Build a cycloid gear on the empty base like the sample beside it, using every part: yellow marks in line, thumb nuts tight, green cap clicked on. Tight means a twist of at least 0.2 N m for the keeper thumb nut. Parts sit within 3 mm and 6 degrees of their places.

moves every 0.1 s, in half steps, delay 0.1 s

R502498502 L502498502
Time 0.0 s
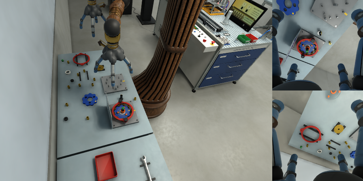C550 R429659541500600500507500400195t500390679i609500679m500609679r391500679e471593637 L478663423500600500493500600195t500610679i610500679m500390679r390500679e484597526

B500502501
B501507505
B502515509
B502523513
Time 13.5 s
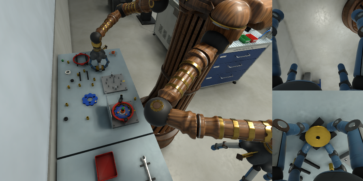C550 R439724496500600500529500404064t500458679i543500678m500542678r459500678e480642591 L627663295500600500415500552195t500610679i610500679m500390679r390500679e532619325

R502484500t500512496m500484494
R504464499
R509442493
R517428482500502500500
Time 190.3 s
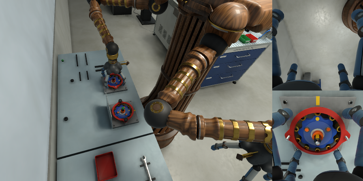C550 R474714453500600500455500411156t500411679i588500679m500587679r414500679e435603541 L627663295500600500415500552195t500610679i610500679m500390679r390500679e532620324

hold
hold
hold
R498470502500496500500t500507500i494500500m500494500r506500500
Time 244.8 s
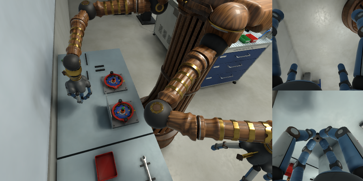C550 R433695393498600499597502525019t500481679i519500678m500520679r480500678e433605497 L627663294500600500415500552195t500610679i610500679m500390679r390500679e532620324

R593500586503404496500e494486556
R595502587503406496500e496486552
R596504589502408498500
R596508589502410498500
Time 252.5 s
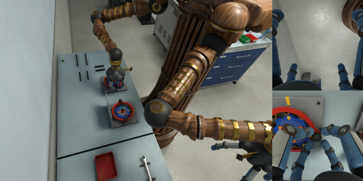C550 R480711435499600500463500407032t500474679i526500679m500526679r474500679e440634531 L627663294500600500415500552195t500610679i610500679m500390679r390500679e532620324

R500498502500402500500e476440482
R499498504498400500500
R502498502500400498500
R502498502500400500500e483440475
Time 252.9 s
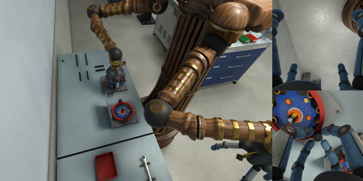C550 R480711435500600500536500407032t500474679i526500679m500526679r474500679e436622527 L627663294500600500415500552195t500610679i610500679m500390679r390500679e532620324

R500498502500400500500
R501498504500400500500
R499498504500400500500e492446475
R502498502500400498500
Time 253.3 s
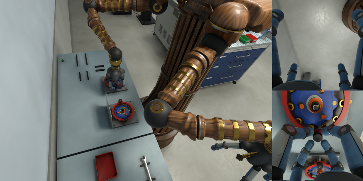C550 R480711435499600500591501458032t500474679i526500679m500526679r474500679e433609522 L627663294500600500415500552195t500610679i610500679m500390679r390500679e532620324

R502498502500400498500
R499498504500400500500e496448473
R500498502500400500500
R502498502500400500500
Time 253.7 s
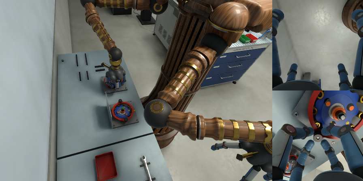C550 R480711435500600500594500533032t500474679i526500679m500526679r474500679e431597516 L627663294500600500415500552195t500610679i610500679m500390679r390500679e532620324

R502498502500400498500
R499498504500400498500e502450472
R500498502498400500500
R502498502498400500500
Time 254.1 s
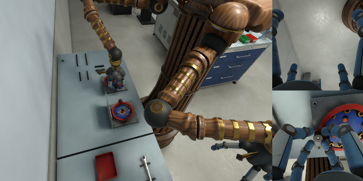C550 R480711435500600500536500593032t500474679i526500679m500526679r474500679e432585508 L627663294500600500415500552195t500610679i610500679m500390679r390500679e532620324

R502498502500404500500
R499498504500440500500
R501498504500478500500
hold
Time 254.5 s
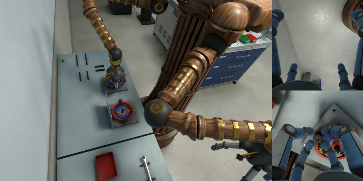C550 R480711435499600500480500598032t500474679i526500679m500526679r474500679e432579504 L627663294500600500415500552195t500610679i610500679m500390679r390500679e532620324

hold
R500500502500502500500t500502500i498500500m500498500r502500500
R500500502500504500500t500505500i495500500m500495500r505500500
R502498502500508500500i495500500
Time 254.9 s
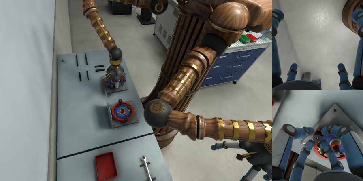C550 R480711435499600500480500598032t500474679i526500679m500526679r474500679e432579504 L627663294500600500415500552195t500610679i610500679m500390679r390500679e532620324

R502498502500514500500t500505500i494500500m500495500r505500500
R502500502500526500500t500505500i494500500m500499500r506500500e497506506
R502500502500538500500t500503500i494500499r501500499
R502500502500556500500t500502498i496500497m499494497r505500497
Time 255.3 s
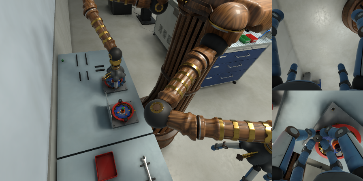C550 R480711435500600500492500600023t500480679i521500680m501522680r478500680e432580505 L627663294500600500415500552195t500610679i610500679m500390679r390500679e532620324

R501500504500572500500t500506496i490500494m499487494r511499494
R501500504498584500500t500510494i484500490m499481490r517499491e496538528
R502500502498594500500t500511494i484501491r517500491
R502498502500598500500m498483491
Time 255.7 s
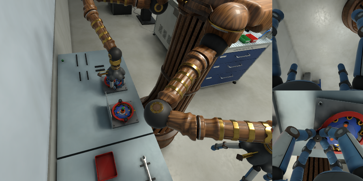C550 R480711435500600500543500590021t500480678i520499679m501521679r479500679e431587510 L627663294500600500415500552195t500610679i610500679m500390679r390500679e532620324

R502498500500598500500e499542524
R502498500500598502500
R502498500500598502500
R502498500500598500500
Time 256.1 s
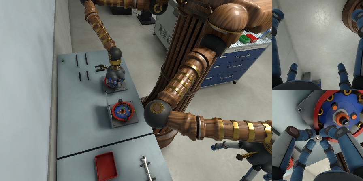C550 R480711435500600500593500537020t500481678i519499678m501520679r480500679e431597516 L627663294500600500415500552195t500610679i610500679m500390679r390500679e532621324

R502498500500598500500
R502498500500598500500e507546519
R502498500500598502500
R502498500500598502500
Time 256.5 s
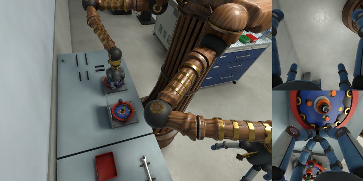C550 R480711435500600501593500463020t500481678i520499679m501520679r480500679e432608522 L627663295500600500415500552195t500610679i610500679m500390679r390500679e532620324

R500498500498598502500
R500498500498600500500e515554522
R500498500500602500500
R500498500500602502500
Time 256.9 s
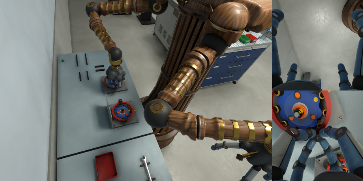C550 R480711435500600500542500409020t500481678i520499679m501520679r480500679e435620527 L627663295500600500415500552195t500610679i610500679m500390679r390500679e532620324

R500498500500602502500
R500498500500602500500e524562516
R500498500500604502500
R500498500500604502500
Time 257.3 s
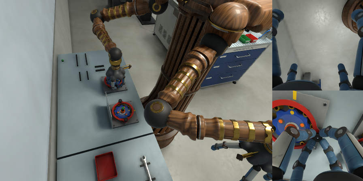C550 R480711435501600500466501406020t500480678i519499678m501520679r480499679e440634531 L627663294500600500415500552195t500610679i610500679m500390679r390500679e532620324

R500498500498602502500e535564511
R500498500500602502500
R500498502500604502500e540566506
R500498502500604502500
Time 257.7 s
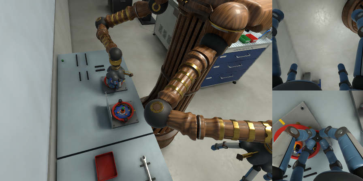C550 R480711435500600500409500458020t500480678i519500678m500520679r480499679e448649533 L627663295500600500415500552195t500610679i610500679m500390679r390500679e532620324

R500498502500602502500e548568501
R500498502500602502500
R500498502500604502500e555568494
R500498502500584502500
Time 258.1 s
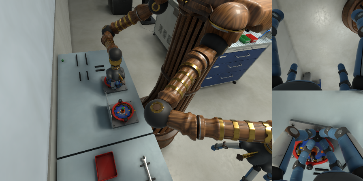C550 R480711435500600500406500535020t500480678i519500678m500520679r479499679e459664534 L627663294500600500415500552195t500610679i610500679m500390679r390500679e532620324

R502498502500542502500
Rm500485492
hold
hold
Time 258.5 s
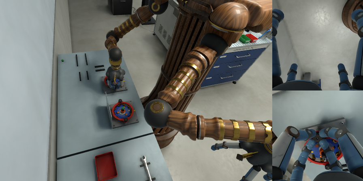C550 R480711435500600500427500568020t500480678i519500678m500520679r479499679e466672533 L627663294500600500415500552195t500610679i610500679m500390679r390500679e532620324

R500496502500498500500t500506497i492500496m500491496r509501496e486486500
R500496502500494500500t500501500i499500500m500499500r501500500e475474502
R500498502500486500500t500499500i501500500m500501500r499500500e461458504
R500498502498474500500t500498500i502500500m500501500e449440505
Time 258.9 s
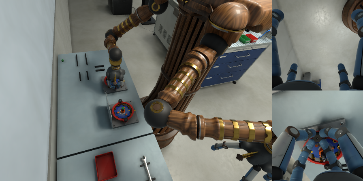C550 R480711435500600501425499567021t500480679i520500679m500521679r479499679e463669533 L627663294500600500415500552195t500610679i610500679m500390679r390500679e532620324

R502498502498458500500t500498499i502500499m501502499r499501499e443428504
R501498504500446498500t500497499i503500499m501502499r498501499
R501498504500428498500t500497500i504500500m501504499r496501499e460442496
R502500502500408498500m500503500r497500500
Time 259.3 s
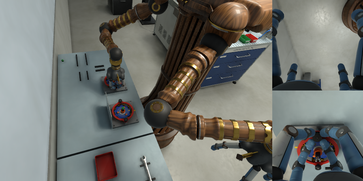C550 R480711435499600500407499536027t500477678i522500678m500523679r476499679e450652534 L627663294500600500415500552195t500610679i610500679m500390679r390500679e532620324

R500498502500398498500e459430492
R500498502500396498500t500499500i502500500
R499498504498400498500t500499500e467434491
R501500504498410498500r500501500
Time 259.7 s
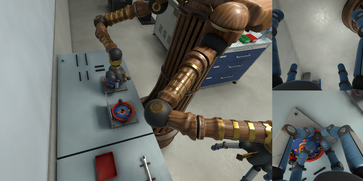C550 R480711435499600501405500469031t500475679i525500678m500526679r474499679e444641532 L627663294500600500415500552195t500610679i610500679m500390679r390500679e532620324

R502498502500416500500e485468494
R502498502500412500500
R502500502500404498500t500499500
R500498502500400498500e477438480
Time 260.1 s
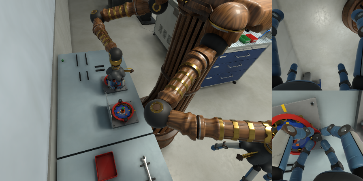C550 R480711435499600500446500416032t500474678i526500678m500526679r474500679e439631530 L627663294500600500415500552195t500610679i610500679m500390679r390500679e532620324

R500498502500400500500
R500498502500400500500e481438479
R501498504500400500500
R501498504500400500500
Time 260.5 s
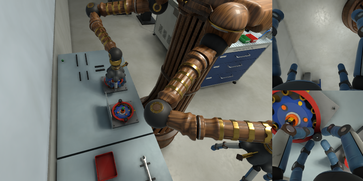C550 R480711435500600500520500402032t500473679i526500678m500526679r474500679e435618525 L627663294500600500415500552195t500610679i610500679m500390679r390500679e532620324

R501500504500400498500e489446476
R500498502500400498500
R500498502500400500500
R500498502500402500500e494446473
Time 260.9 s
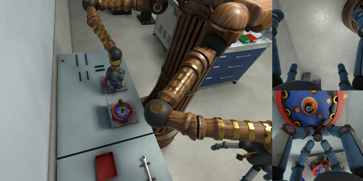C550 R480711435500600500583500444033t500473679i526500678m500526679r474500679e432606520 L627663294500600500415500552195t500610679i610500679m500390679r390500679e532620324

R501498504500400500500
R502498502500400500500
R502500502500400498500
R500498502500400498500e500450474
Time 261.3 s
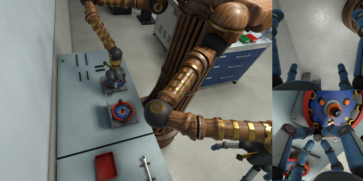C550 R480711435499600500599501517033t500473679i526500678m500526679r474500679e431595514 L627663294500600500415500552195t500610679i610500679m500390679r390500679e532620324

R499498504500400500500
R502498502500400500500
R502500502500400500500e504458470
R500498502500400500500
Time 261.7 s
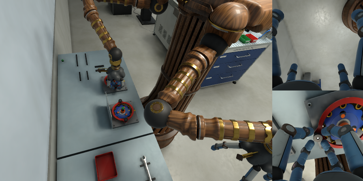C550 R480711435500600501559500581033t500473679i526500678m500526679r474500679e432585508 L627663294500600500415500552195t500610679i610500679m500390679r390500679e532620324

R499498504500400498500
R501498504500408498500e508464473
R502498502498444500500
R500498502500480500500
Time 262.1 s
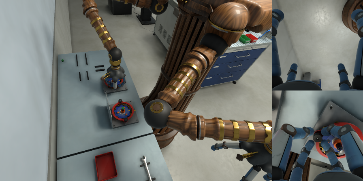C550 R480711435500600500489500599033t500473679i526500678m500526679r474500679e433576501 L627663294500600500415500552195t500610679i610500679m500390679r390500679e532620324

R499500504500498500500
hold
hold
Rt500502500i498500500m500498500r503500500
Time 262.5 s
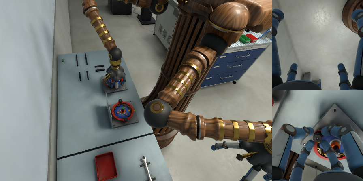C550 R480711435500600500480500598033t500473679i526500678m500526679r474500679e433575501 L627663294500600500415500552195t500610679i610500679m500390679r390500679e532620324

R502498502500502500500t500504500i496500500m500495500r505500500
R502498502500508500500t500504500
R502500502500514500500t500504500i496500500m500495500r505500500
R502500502500526500500t500504501i496500501m500499500r503500500
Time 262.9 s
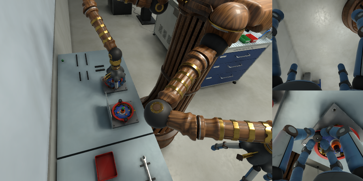C550 R480711435500600500484500599025t500477679i523500678m500522679r477500679e433575501 L627663294500600500415500552195t500610679i610500679m500390679r390500679e532620324

R500500502498538500500t500504500i496500500r500500499
R500500502498556500500t500501500i499500500m499498499r502499499
R502500502500572500500t500504497i494500496m499491496r509499496e496528516
R502500502500584500500t500507495i488501493m499485492r515499493
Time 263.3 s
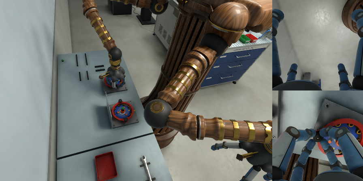C550 R480711435500600500527500596022t500480679i521500679m501522679r479500679e432580505 L627663294500600500415500552195t500610679i610500679m500390679r390500679e532620324

R502498502500592502500t500510494i484501491m499481490r518500491
R502498502500598502500e497544524
R502498502500598500500
R500498502500598500500m498483491
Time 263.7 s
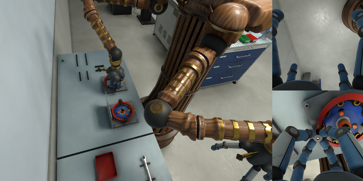C550 R480711435500600500579500561020t500481678i520499678m502520679r481500678e431587509 L627663294500600500415500552195t500610679i610500679m500390679r390500679e532620324

R502498502500598500500i485502491e498544526 Le497502506
R502498502500598502500
R502498502500598502500
R502498502500598500500e505548523
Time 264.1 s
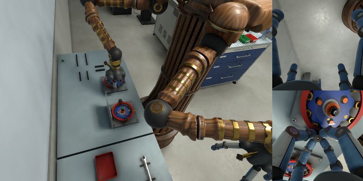C550 R480711435500600500600500491020t500481678i520499678m502520679r481500678e431597516 L627663294500600500415500552195t500610679i610500679m500390679r390500679e532620324

R502498502498598500500
R502498500500598502500
R502498500500598500500e507548521
R502498500500598500500
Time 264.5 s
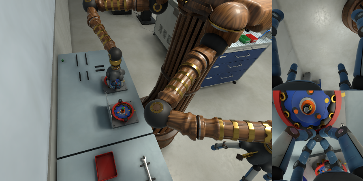C550 R480711435500600500566500425020t500480678i520499678m502520678r481500678e433609522 L627663295500600500415500552195t500610679i610500679m500390679r390500679e532620324

R502498500500598502500i484504492m497484492r515501492
R500496500500600502500
R500496500498600500500e517554521
R500498500498602500500
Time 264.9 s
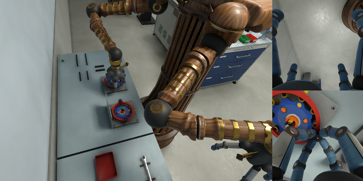C550 R480711435500600500496500400020t500480678i520499678m501520679r481500679e435621527 L627663294500600500415500552195t500610679i610500679m500390679r390500679e532620324

R500498500500604500500
R500498500500604500500e524560514
R500498500500602502500
R500498500500602502500
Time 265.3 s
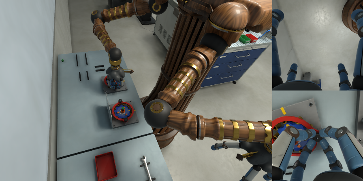C550 R480711435500600500426501432020t500480678i520499678m500519679r480499679e440634531 L627663295500600500415500552195t500610679i610500679m500390679r390500679e532620324

R500498500500604502500e535568511
R500498502500604502500
R500498502500602502500e542568506
R500498502500602502500e544566504
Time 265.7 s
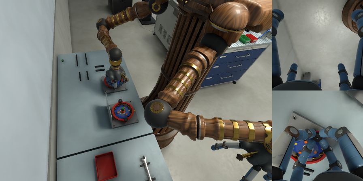C550 R480711435500600500400500505020t500480678i519500678m500520679r480499679e448649534 L627663294500600500415500552195t500610679i610500679m500390679r390500679e532620324

R500498502500604502500i486503492m500484491
R500498502500588502500e543556498
R502496502500546502500
hold
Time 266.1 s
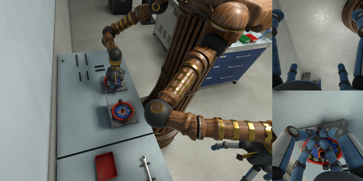C550 R480711435500600500426500567020t500481678i519500678m500520679r480500679e459664534 L627663294500600500415500552195t500610679i610500679m500390679r390500679e532620324

R500498502
hold
Rt500506497i491501495m500490495r510501495
R500496502498498500500t500501499i498500499m500498499r502500499e488486500
R500496502498492500500t500499500i501500500m500501500r499500500e474468500
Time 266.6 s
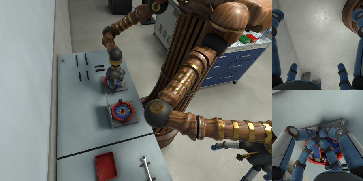C550 R480711435500600501427499568020t500480678i519500678m500520679r480500679e459664534 L627663294500600500415500552195t500610679i610500679m500390679r390500679e532620324

R500498502500482500500t500499500i501500500m500501500r499500500e466458499
R502498502500468500500t500498500i502500500m500502500r499501500
R502498502500448500500t500498500i503500500m500502500r498501500e470458498
R502498502500428498500t500496500i504500500m500504500r497501499
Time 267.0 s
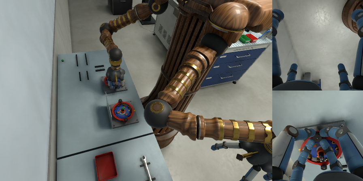C550 R480711435499600500418499557024t500478679i521500678m500522679r477499680e454657534 L627663294500600500415500552195t500610679i610500679m500390679r390500679e532620324

R500500502500410498500t500498500r497501499e460438496
R502500502498398498500
R501498504498394500500t500499500i502500500e461426490
R501498504500398500500
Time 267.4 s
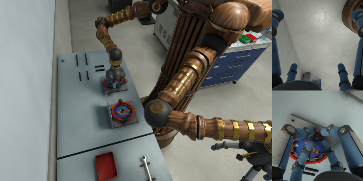C550 R480711435500600500400500495031t500475679i525500678m500526679r474500679e445644533 L627663294500600500415500552195t500610679i610500679m500390679r390500679e532620324

R500498502500408498500e479456489
R500498502500416498500m500500499
R501498504500414500500
R502498502500406500500
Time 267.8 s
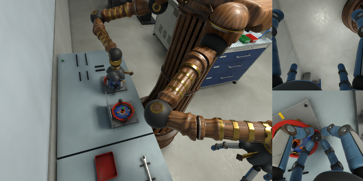C550 R480711435500600500428500430032t500474679i526500678m500526679r474500679e440632530 L627663294500600500415500552195t500610679i610500679m500390679r390500679e532620324

R502500502500402498500
R500500502500400498500e481440481
R502498502500400500500
R500498502500400500500
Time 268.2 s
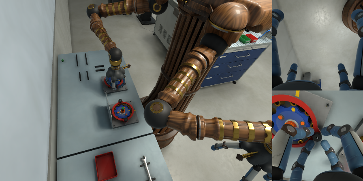C550 R480711435500600500504500400032t500474679i526500678m500526679r474500679e434617525 L627663294500600500415500552195t500610679i610500679m500390679r390500679e532620324

R501498504500400498500e487442480
R501498504500400498500
R500498502500400500500
R500498502500400500500e494450473
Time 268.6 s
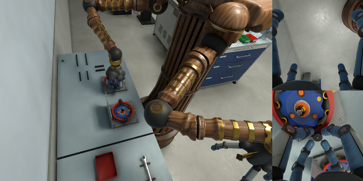C550 R480711435500600500566500425032t500474679i526500678m500526679r474500679e432608521 L627663294500600500415500552195t500610679i610500679m500390679r390500679e532620324

R500498502500400500500
R502498502500400500500e496448471
R501500504500400500500
R502498502500400498500
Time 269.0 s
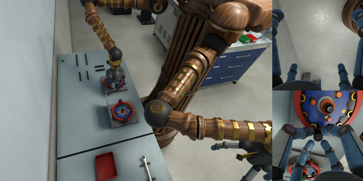C550 R480711435499600500600501492032t500474679i526500678m500526679r474500679e431596515 L627663294500600500415500552195t500610679i610500679m500390679r390500679e532620324

R501498504500400498500e502452470
R500498502500400500500
R500498502500400500500
R500498502500400500500e504460474
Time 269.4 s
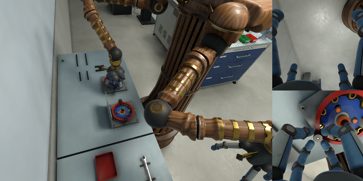C550 R480711435500600500577500564032t500474679i526500678m500526679r474500679e431586508 L627663294500600500415500552195t500610679i610500679m500390679r390500679e532620324

R501500504500400500500
R501498504500400500500e509458467
R501498504500402498500
R500498502500432498500
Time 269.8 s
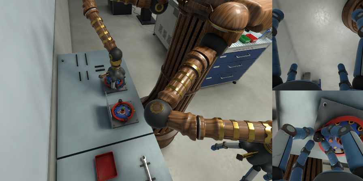C550 R480711435499600500511500599032t500474679i526500678m500526679r474500679e433577502 L627663294500600500415500552195t500610679i610500679m500390679r390500679e532620324

R500500502500472500500
hold
hold
Rr501500500
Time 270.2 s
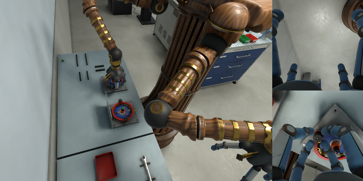C550 R480711435500600501480499598032t500474679i526500678m500526679r474500679e434574499 L627663294500600500415500552195t500610679i610500679m500390679r390500679e532620324

R502498502498504500500t500504500i496500500m500496500r505500500
R502498502498508500500
R502498502500514500500t500504500i496500500m500496500r505500500
R500500502500524500500t500504500i496500500m500495500r505500500
